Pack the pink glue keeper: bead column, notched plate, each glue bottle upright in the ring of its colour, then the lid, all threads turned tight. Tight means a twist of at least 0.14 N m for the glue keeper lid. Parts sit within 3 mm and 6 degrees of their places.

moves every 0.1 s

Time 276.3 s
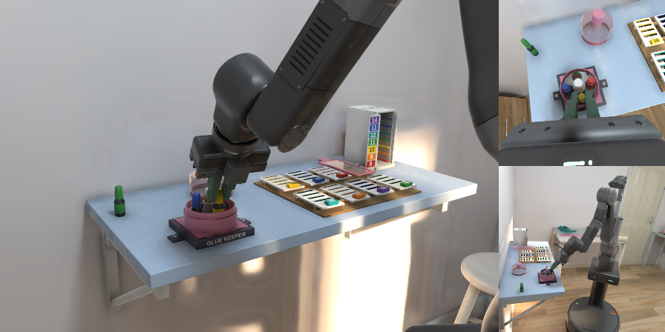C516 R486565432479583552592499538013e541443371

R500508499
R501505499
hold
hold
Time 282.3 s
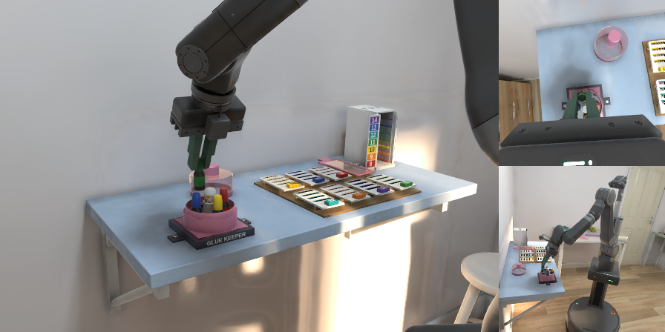C516 R478555444479591536586500551014e540443372

R504506498
R501502499
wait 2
R501499499
hold
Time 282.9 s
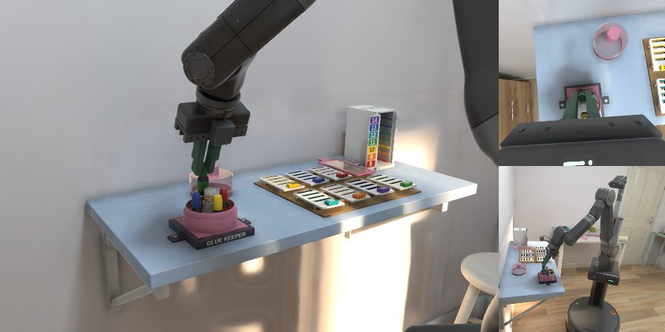C516 R479556444479591535586500552014e540443372

R501503500
R501511500499501500500
R501516500
R500515500
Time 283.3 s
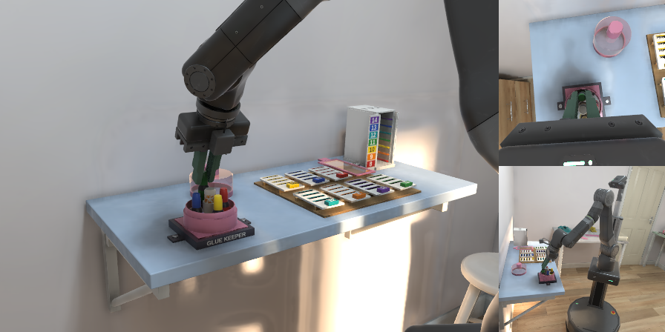C516 R479561444479592535586500551014e537445374

R500512499
R501511499
R501510499
R501509499
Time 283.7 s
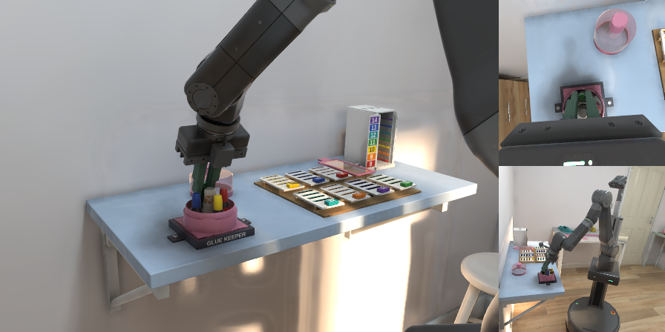C516 R479567444479592535586500551014e534447376

R501506499
R501503499
R501500499
hold
hold
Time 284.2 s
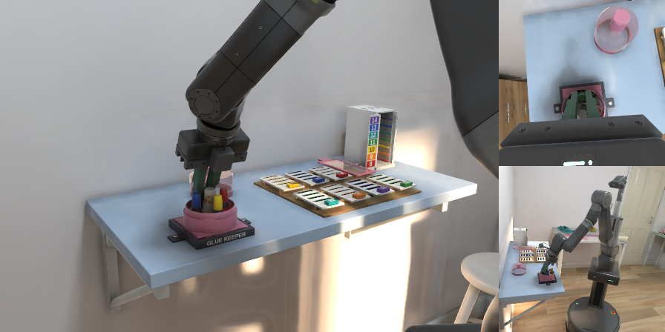C516 R479568444479591535586500551014e533447377

R501500499500500500510
R501500499500500500507
hold
hold
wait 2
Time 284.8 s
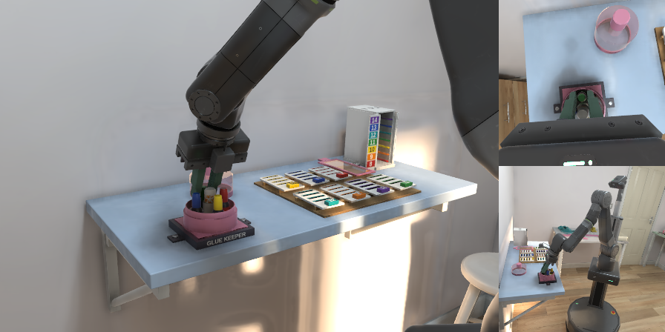C516 R479568444479591535586500551021e533447377

R500492499
R500480499
R501474499
R501476499
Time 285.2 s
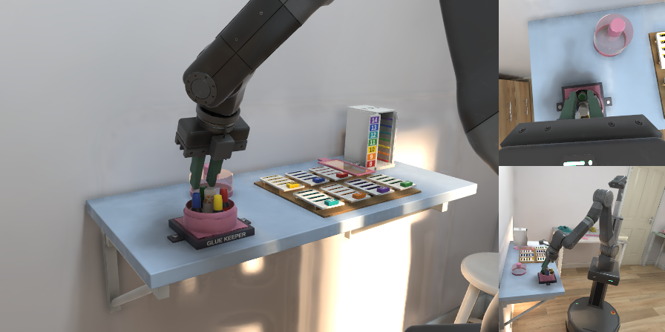C516 R479563444479591535586500551021e537445375

R501482503499502499500
R501488510498506498500
R502492518496510498500
R503495524494514498500
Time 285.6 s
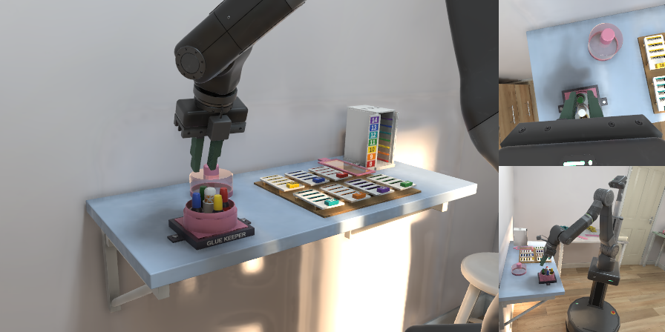C516 R479556448484593533590500544021e538445375

R503496528493517497500
R502497529492518497500
R502497528492517498500
R502496528492517499500
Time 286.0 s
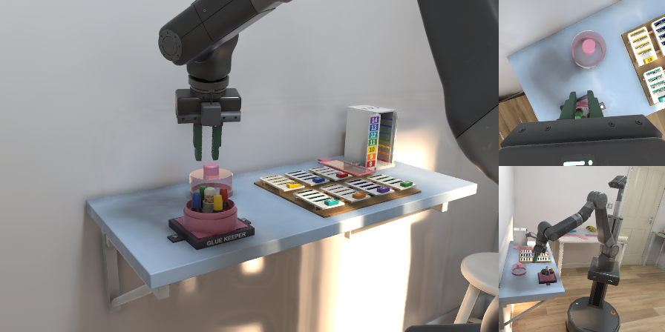C516 R479555461495597524598500519021e532451385

R502495528492517499500
R502496528492517500500
R502496528492518500500
R501496528493518501500
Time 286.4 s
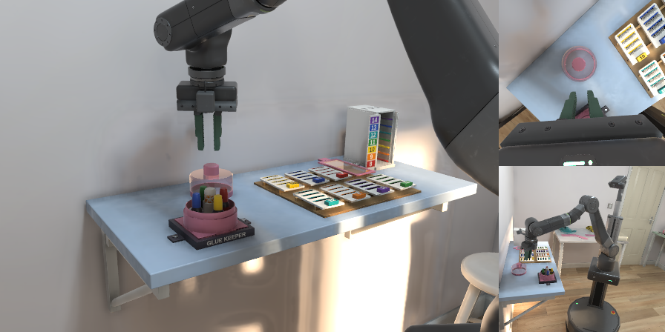C516 R480553474501599513600500493021e528459396

R501496527493516501500
R501496524493515501500
R501496520494513502500
R501497514496509502500
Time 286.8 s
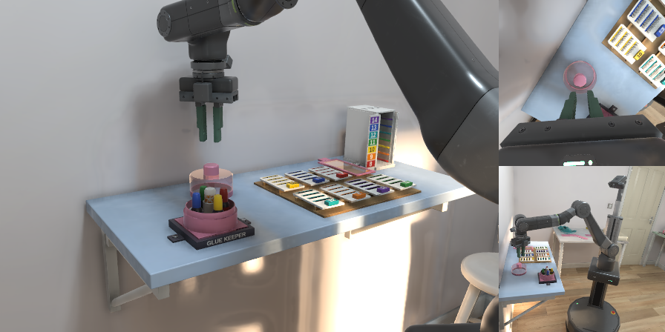C516 R479552485501600502596500471021e525468407

R501498508498505501500
hold
hold
hold
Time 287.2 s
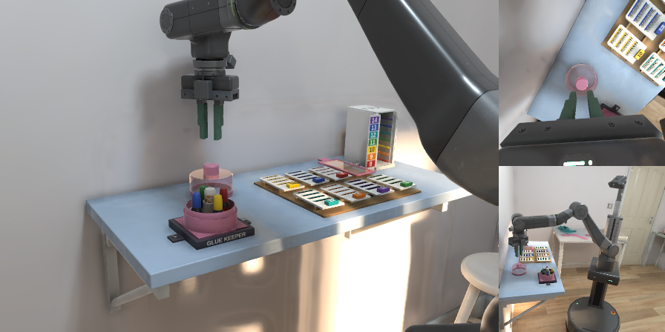C516 R479551487500600500594500466021e525470409

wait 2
R501511500500501500539
R501524500
R501532500
R500530500
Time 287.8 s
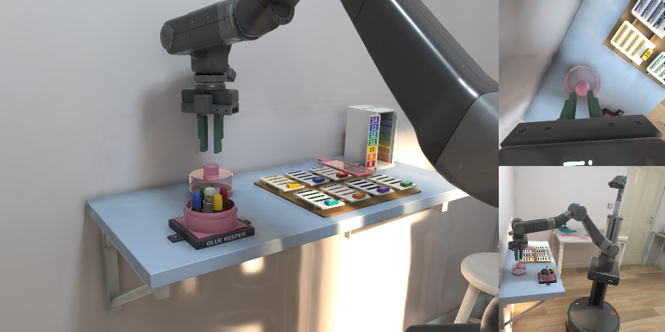C516 R479558487500600500594500466021e523472411

R501526499
R501519499
R501510499
R501503499
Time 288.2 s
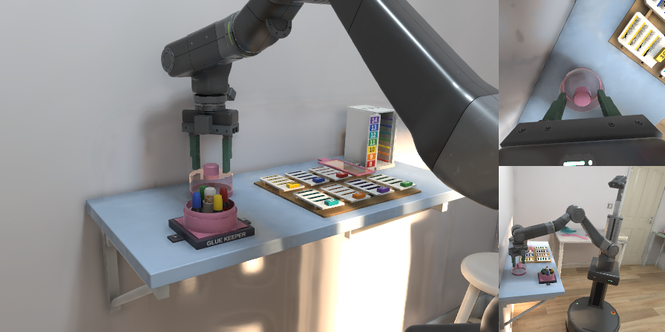C516 R479569487500600500594500466060e522475413

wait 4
R501499499500500500460
R501499499500500500460
R501499499500500501460
hold
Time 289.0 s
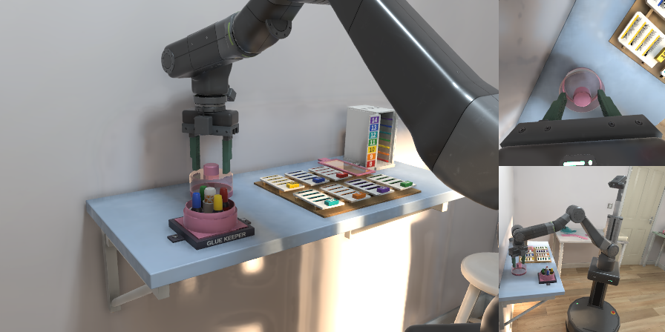C516 R479569487500600500594500466060e522475413

hold
R501499499500500500460
hold
hold
R501495497500499500500
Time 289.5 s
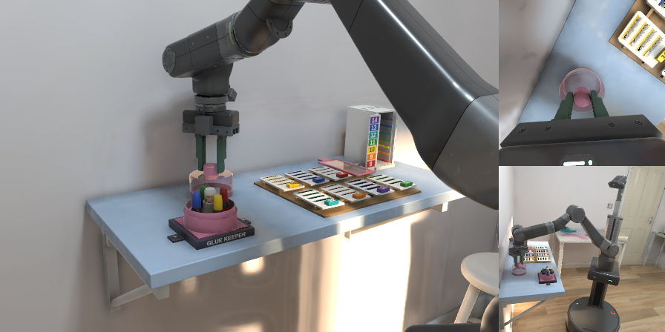C516 R479569487500600500594500466033e522475413

R501489494500498500500
R501483488501494500500
R502481479501489500500
R502480472500486500500
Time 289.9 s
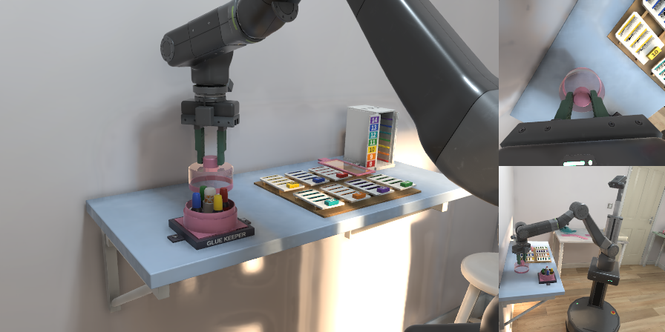C516 R480563481500600501597500477033e524470408

R502479469499484500500
R502478467500482500500
R503477466500482500500
R503477466500483499500
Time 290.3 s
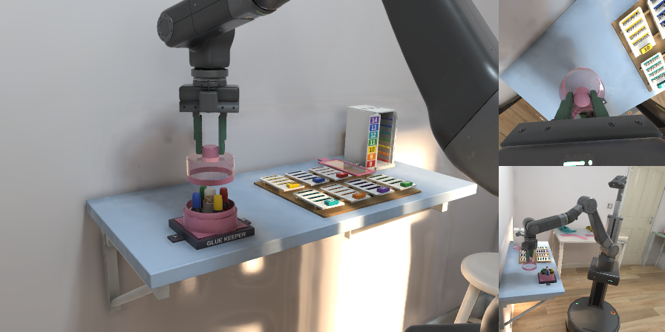C516 R481555469500600500600500500033e528459397

R503478467500483499500
R502478467499482500500
R503477467499482500500
R503479466500483500500
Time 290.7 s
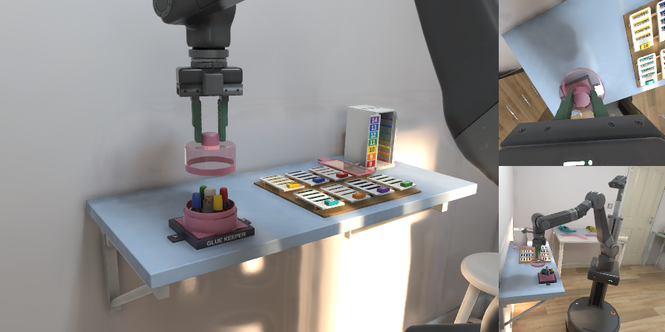C516 R482544453500600500596500529033e534451387

R502482466500483500500
R502489469500483500500
R502501473500486500500
R502514479500489500500
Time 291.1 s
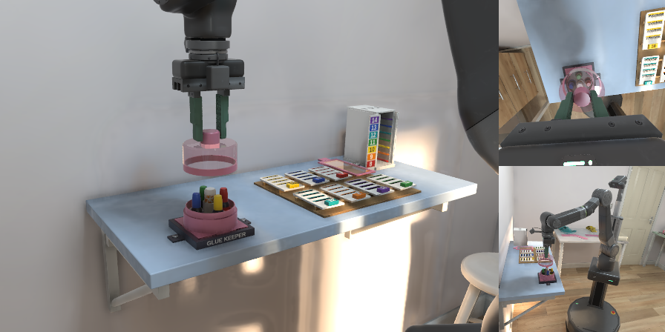C516 R482542440500600501586500550033e539445377

R502526486499493500500
R501530491499496500500
R500525496
R501514498
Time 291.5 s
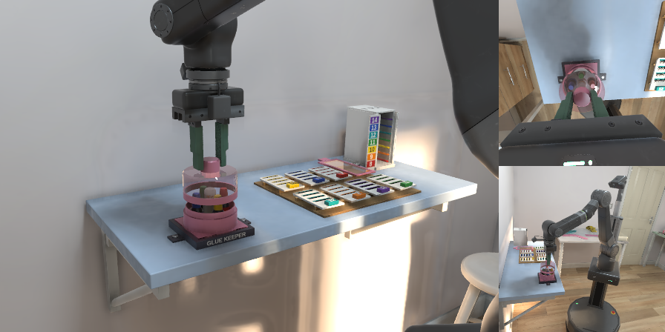C516 R483554437500600500583500555033e536447378

R501505499
hold
hold
hold
R500500501499500499500
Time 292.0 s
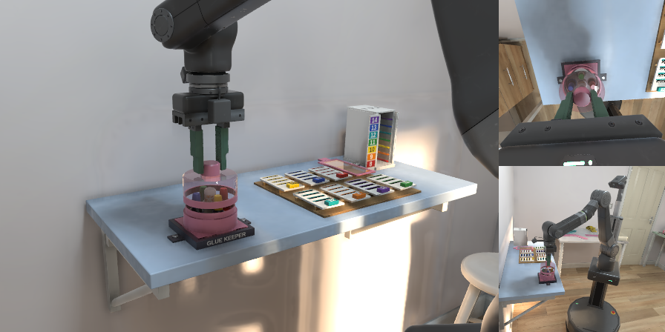C516 R483554437500600500583500555033e535447379

R499502502498500498500
R499503502498500498500
R499502502498500499500
R500502501498500499500
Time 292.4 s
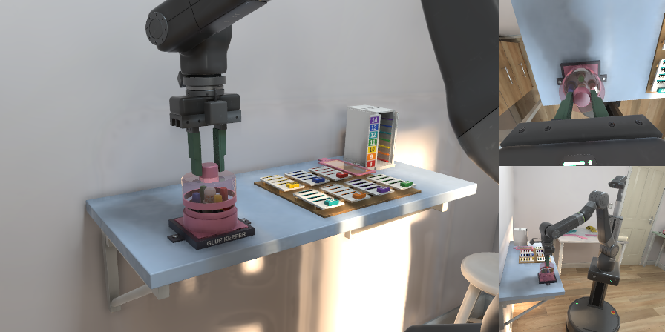C516 R482556439503600497583499555033e533449381

R501503500
R501502498
R502500497
R502500496
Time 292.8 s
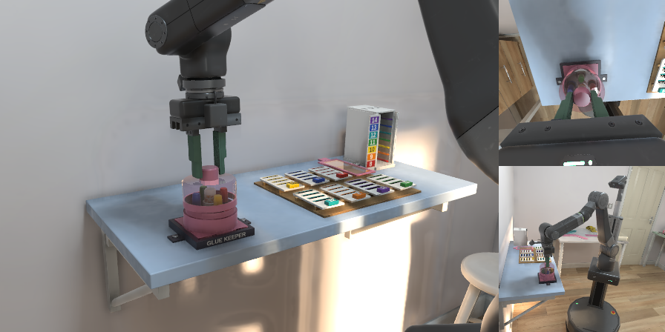C516 R482557438504600496584499555033e532450382

R502500496
R502499497501499501500
R503499499502499501500
R502499499502500501500
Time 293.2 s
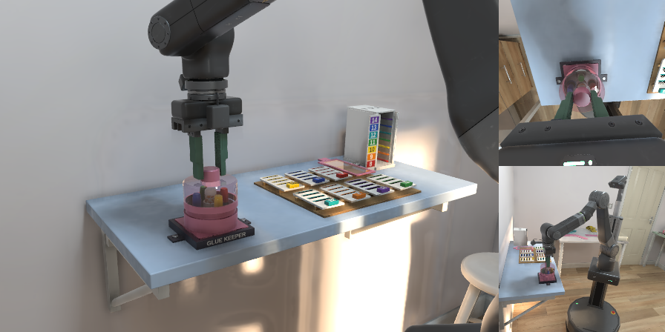C516 R483557438502600498583499556033e533449381

R501500498502501501500
R501500498502500501500
R501500498502500501500
R501501499
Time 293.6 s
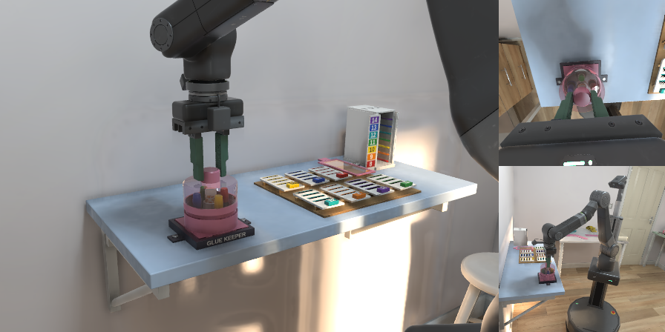C516 R483557437501600500583499555033e534448379

R501502500
R501502500
hold
hold
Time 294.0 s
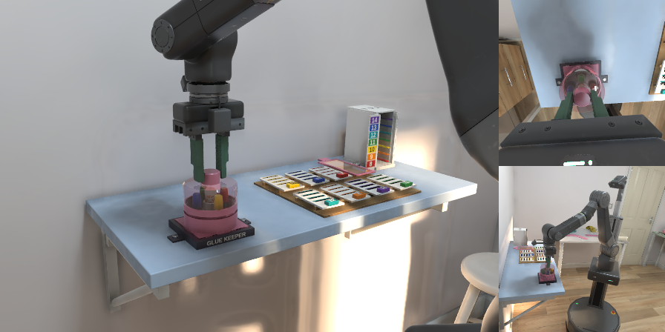C516 R483558438500600500583500555033e534448380

R501501499501514500500
R501501499501529500500
R500501499501541500500
R500501499500547499500
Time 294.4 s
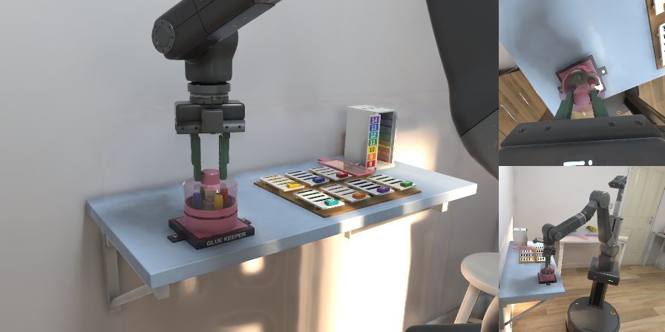C516 R483558438500600500599500513033e534448380

R500501499500550499500
R501501499500551499500
R501501499500551499500
R501501499500551499500
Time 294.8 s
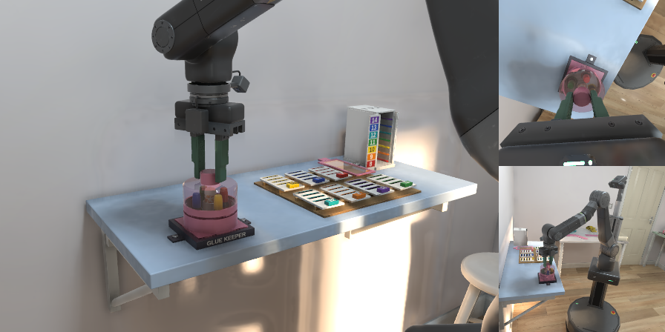C516 R483558438500600500581500442033e534448380

R500501499500551499500
R500501499500551499500
R500501499500551500500
R501501499500551500500
